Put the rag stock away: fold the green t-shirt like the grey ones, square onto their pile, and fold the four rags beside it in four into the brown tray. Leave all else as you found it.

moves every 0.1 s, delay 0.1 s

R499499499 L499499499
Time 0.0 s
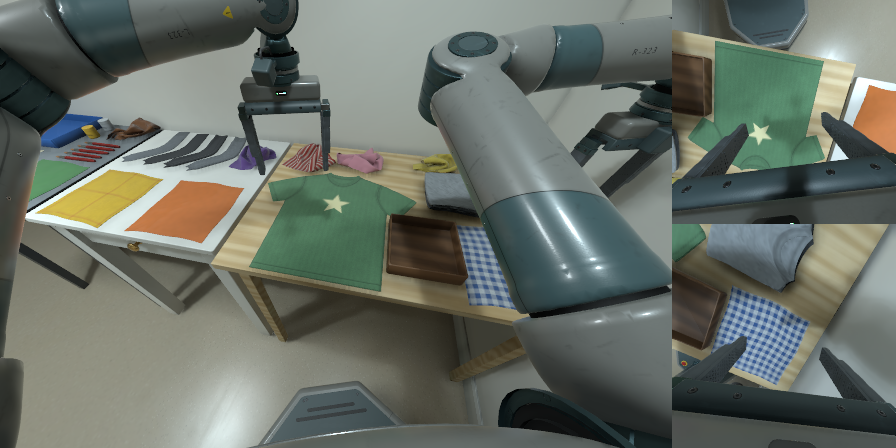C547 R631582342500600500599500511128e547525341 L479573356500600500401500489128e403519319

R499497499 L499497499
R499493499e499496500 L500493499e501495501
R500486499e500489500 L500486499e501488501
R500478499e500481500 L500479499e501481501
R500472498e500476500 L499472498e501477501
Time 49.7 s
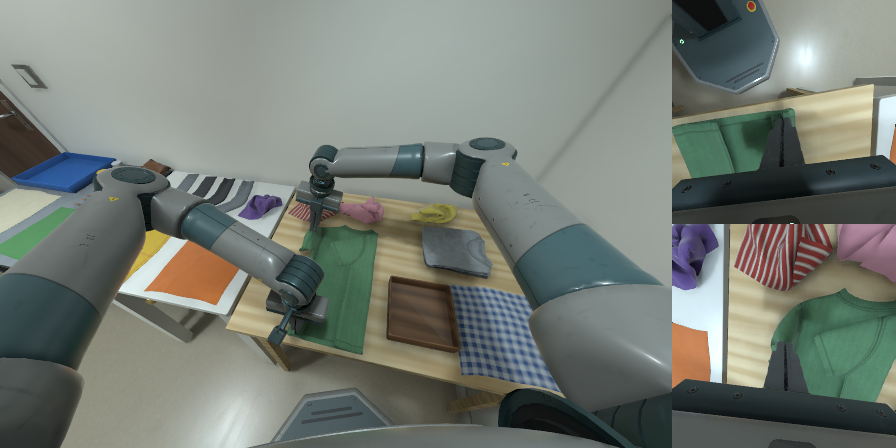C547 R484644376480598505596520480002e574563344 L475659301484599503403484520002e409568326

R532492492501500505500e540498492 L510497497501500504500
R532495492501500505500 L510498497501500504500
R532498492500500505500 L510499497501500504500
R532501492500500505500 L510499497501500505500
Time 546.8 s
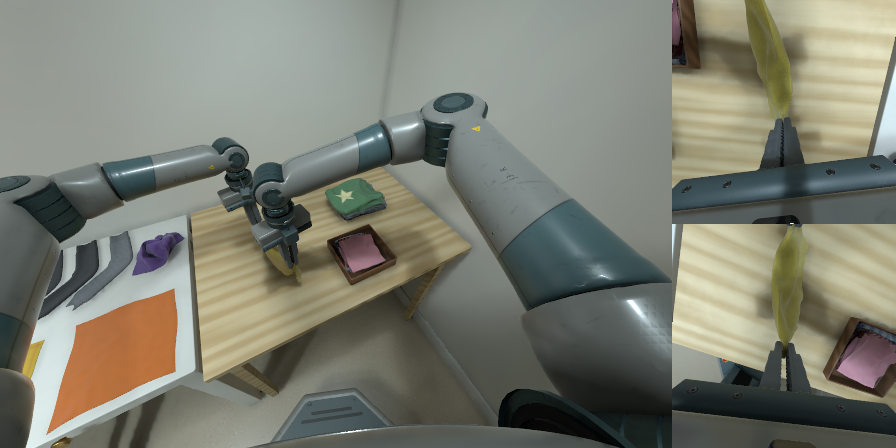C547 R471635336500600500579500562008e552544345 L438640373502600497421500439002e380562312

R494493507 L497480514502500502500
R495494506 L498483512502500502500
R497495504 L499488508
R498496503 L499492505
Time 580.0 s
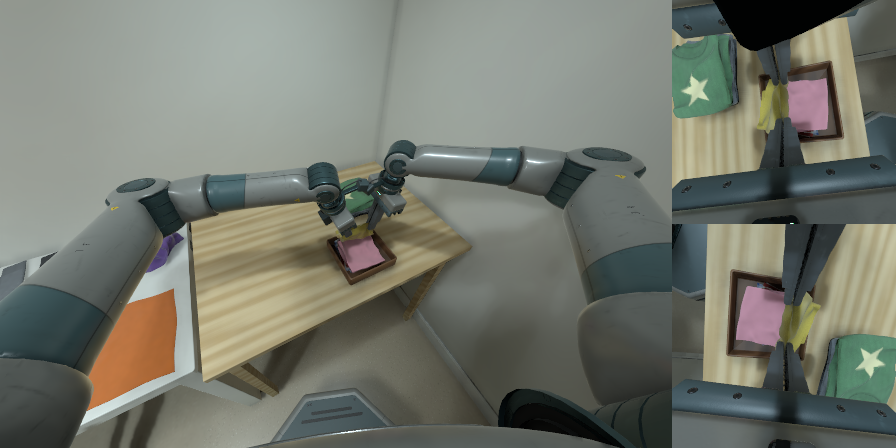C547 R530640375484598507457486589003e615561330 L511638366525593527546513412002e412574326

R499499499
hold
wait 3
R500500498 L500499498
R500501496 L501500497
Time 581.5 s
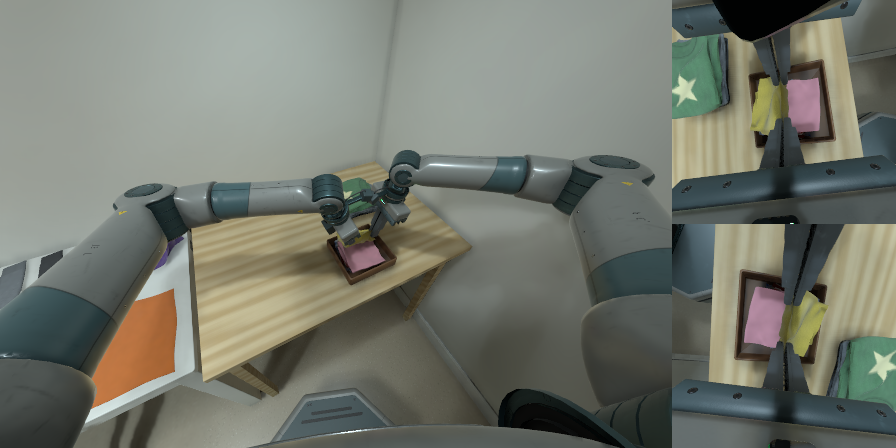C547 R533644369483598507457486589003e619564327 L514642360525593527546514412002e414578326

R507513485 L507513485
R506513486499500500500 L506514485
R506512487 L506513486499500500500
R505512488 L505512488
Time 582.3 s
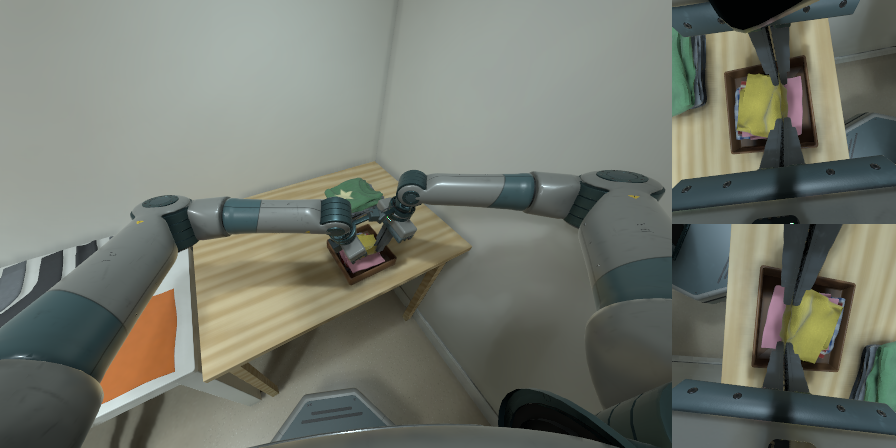C547 R537653361482598506457487589003e624568323 L518651352525593526546513412002e417584325

R501502497 L501502497
hold
hold
hold
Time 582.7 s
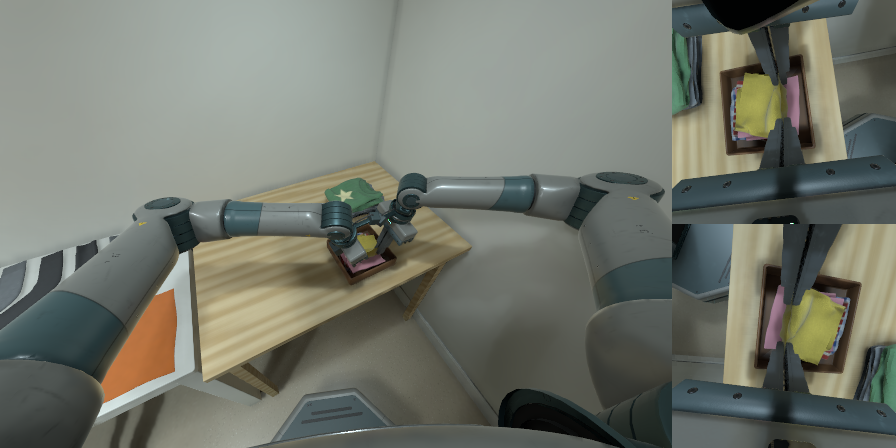C547 R538654360483598506457488589003e624569323 L519652351525593526546512412002e417585325

R500500497 L500500497
R501501495 L500502496
R501503494501500500500 L501504494501500501500
R502503494e503499498 L501504495
L501503496
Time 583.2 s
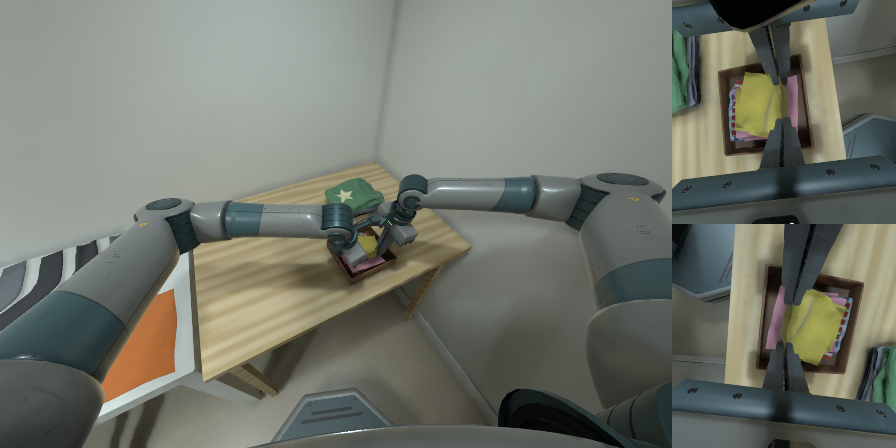C547 R538655359483598506457487589003e625569322 L519653350525593526546513412002e418585325

R501500498501500500500
R499499499 L499500498
hold
hold
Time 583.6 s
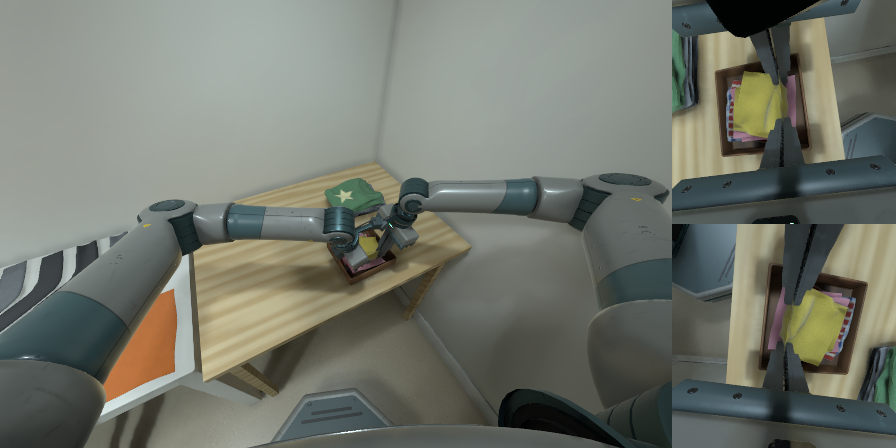C547 R538656359483598507457486589003e625569322 L520654350525593527546513412002e419586325

R499499499500500500511 L499499499500500500512
hold
hold
hold
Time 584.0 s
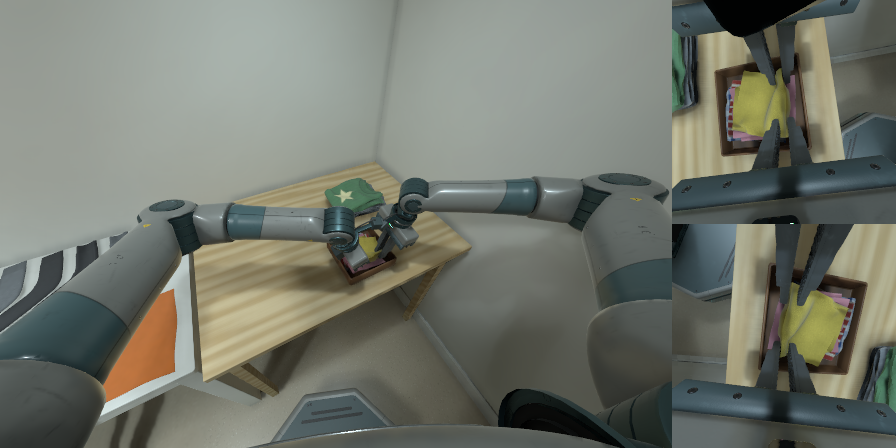C547 R538656359483598507457486589014e625569322 L519654350524593527546513412014e418586325

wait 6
R500496498 L500497499
R500492498 L500494498
R500486498 L499488497
R500480498499500500500 L499483497499500500500
R500473498499500499500 L497478497498500500500
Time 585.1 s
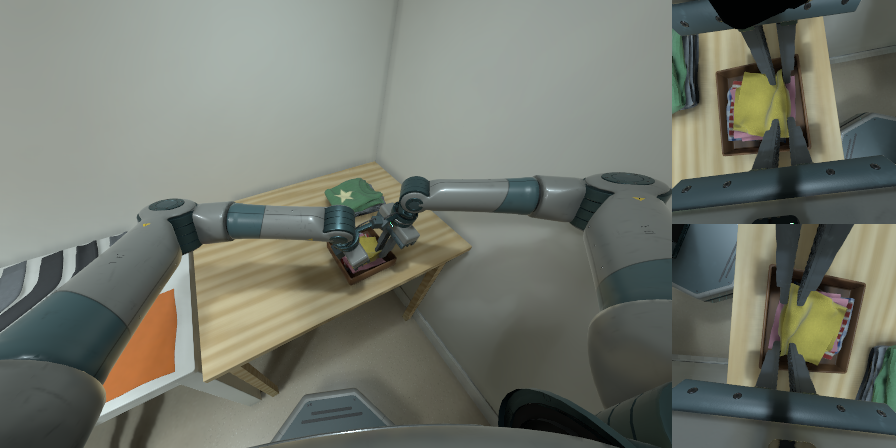C547 R539654359483598507457486589014e626568322 L520653349525593527546513412014e419585325

R500469499498500499500 L496473497497501500500
R498466499497500498500 L493469496496501500500
R497464500495500498500 L489467496494501501500
R494464501494500497500 L482465496492501503500
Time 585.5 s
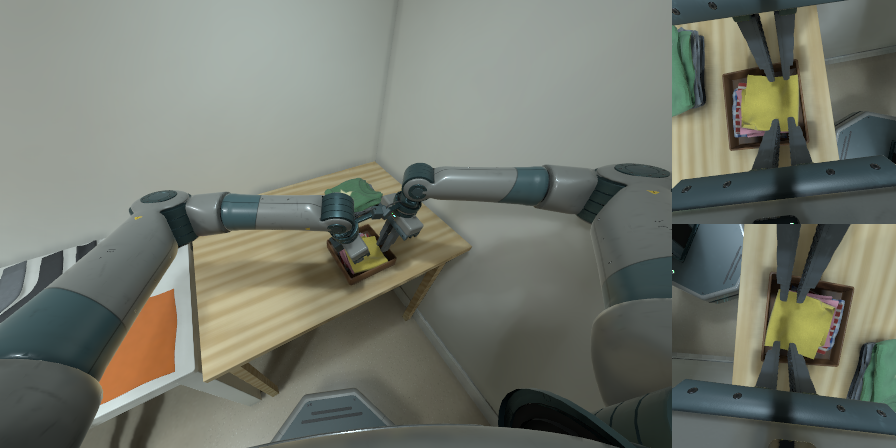C547 R539645358484599505457489589014e626563322 L519645349525594524545511412014e417580326

R491465503494500497500 L477466496491501504500
R489469504495500497500e482481514 L473468496491500505500
R488472506496500498500 L472472497492500505500
R488475508 L471475499494500505500
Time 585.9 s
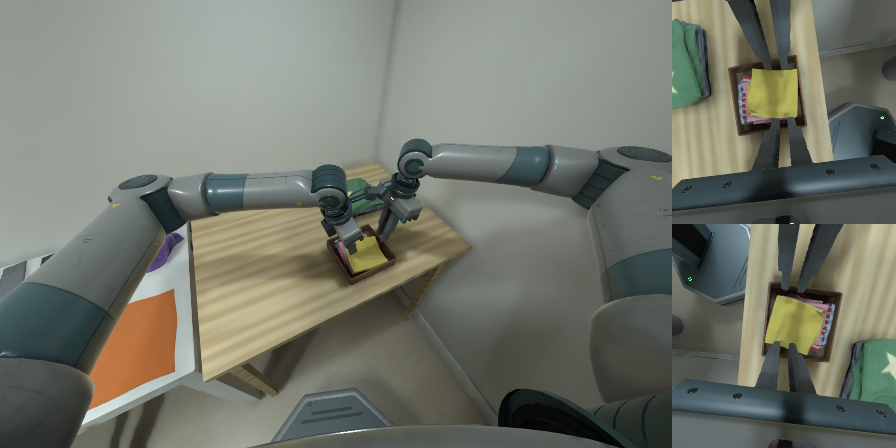C547 R536633359487599498457496590014e622557326 L512633348521597515544504410014e413572327

R487477510498500499500 L469477502495500505500
R485479513 L467479504496500505500
R483481515 L465481507497500505500
R482484518499500500500 L464484508497500505500
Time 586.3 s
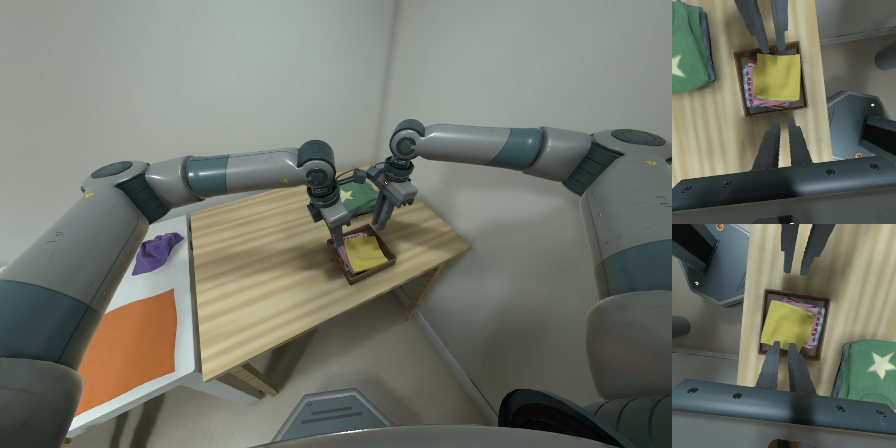C547 R532625363488599495457499590014e617552329 L502625348516598508544501410014e408565327

R482486518 L465486510497500505500
R484489517 L468489509498500504500
R485492515500500501500 L473492508498500503500
R489494511 L479494506499500502500
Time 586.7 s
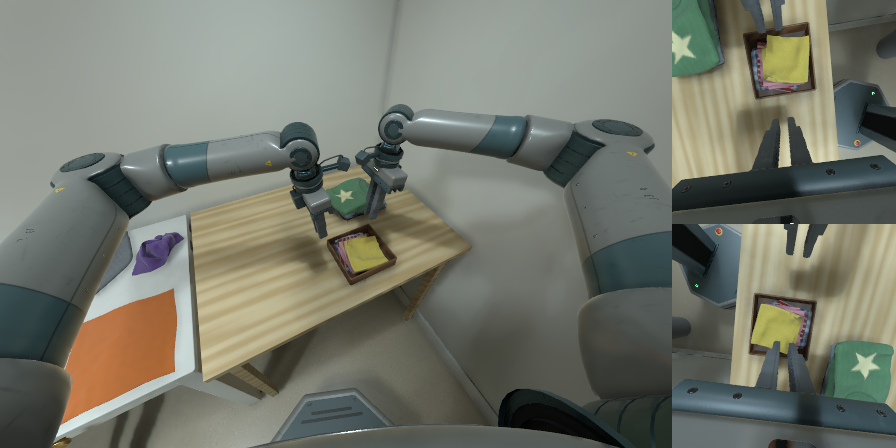C547 R527620369488599494456500590014e610550333 L490620352510599505544500410014e402560325

R492496507 L486496504499500502500
L492498502
R498499501
hold
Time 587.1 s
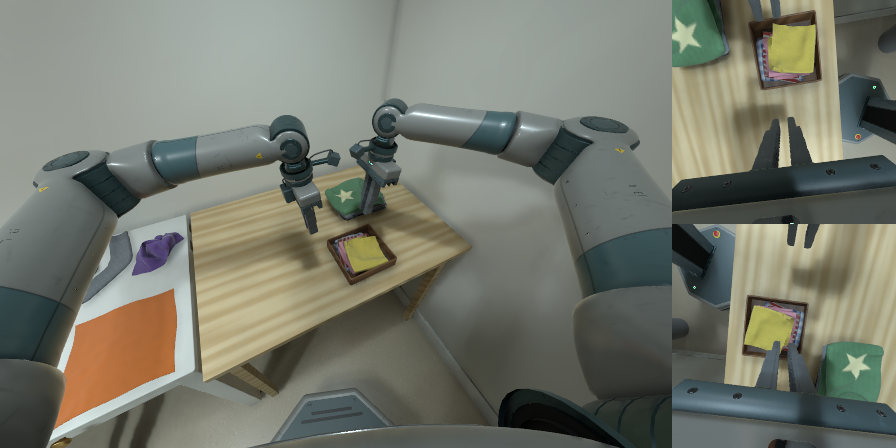C547 R524619373487599494456500590014e607550335 L485619354508600504544500410014e399559323

hold
hold
R498498498500500500540 L497498498500500500540
R497496496500500500540 L495497496500501500540
R495494494501500499540 L490494493500501501540
